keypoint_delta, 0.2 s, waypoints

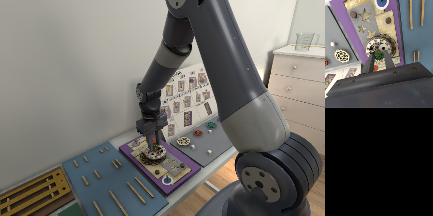R -63 456 580, 0 100 0, -77 0 -64, 29. Base. Camera 537, -3 46 89, 100 7 0

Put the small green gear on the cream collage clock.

R501501501477499482523499519 B500500500
